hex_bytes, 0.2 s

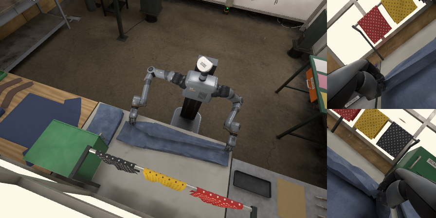R -210 1389 672, -9 88 -47, -17 -48 -86, 0, tips 18 44 122, 25 59 126, 6 59 126, -13 50 121. L 633 1402 437, -15 88 -45, 26 47 84, 0, tips 17 -44 121, 24 -57 125, 6 -55 124, -13 -50 121. Base. Camera 2290, 4 86 51, 100 -5 0

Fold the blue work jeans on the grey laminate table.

80279583580281A7D8FFF8008008008008008008008008008008008008028C181C800800800FF5800800800800800800800800800800800800800800800
